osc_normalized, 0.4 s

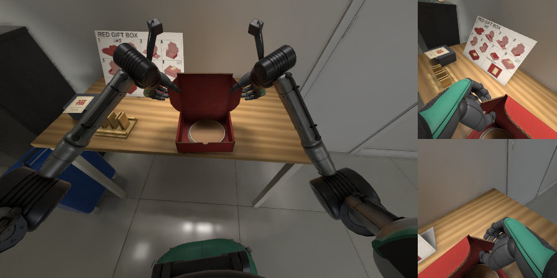R 611 -174 956, 49 50 -71, 50 -83 -23, 27, tips 15 27 124, 21 69 125, 4 68 125, -13 69 122, -28 70 110. L 630 55 956, 40 -58 -72, -65 -73 22, 27, tips 15 -27 124, 21 -69 125, 5 -69 125, -13 -69 121, -27 -70 110. Base. Camera 158 -10 1245, 63 -9 -77, -12 -99 2

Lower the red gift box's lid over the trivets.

[0.004, -0.090, 0.063, -0.131, -0.087, 0.408, 0.12, 0.001, -0.012, 0.000, 0.000, 0.014, -0.002, 0.003, 0.017, 0.000, -0.005, 0.012, 0.005, 0.000, 0.017, 0.000, 0.012, 0.081, 0.053, 0.111, -0.120, -0.417, 0.13, 0.000, 0.013, 0.006, 0.003, -0.003, 0.007, -0.006, -0.008, 0.000, -0.005, -0.013, 0.002, 0.000, -0.020, -0.006, 0.000, 0.000, 0.000]
